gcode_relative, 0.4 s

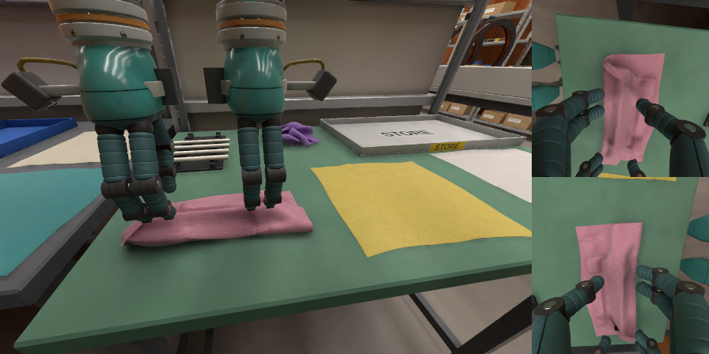R 402 -32 64, -4 0 -100, -100 -4 4, 40, tips 0 -29 146, 12 28 147, -12 28 147. L 399 83 64, -4 0 -100, 100 5 -4, 39, tips 0 29 146, 12 -28 147, -12 -28 146. Base. Head -9 31. Camera 197 -13 201, 84 -13 -52, -15 -99 0

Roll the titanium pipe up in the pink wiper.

T1 G91 G1 X-5.0 Y-0.3 Z-9.3 A-0.1 B-1.2 C0.0 S59.6
T1 M100 (thumb) 0.0 -5.9 0.0
T1 M100 (index) 0.0 6.8 0.0
T1 M100 (middle) 0.0 6.1 0.0
T2 G91 G1 X-5.2 Y-5.4 Z-7.4 A0.3 B-1.3 C0.0 S60.2
T2 M100 (thumb) 0.0 6.9 -0.5
T2 M100 (index) 0.0 -6.0 0.0
T2 M100 (middle) 0.0 -6.1 0.1
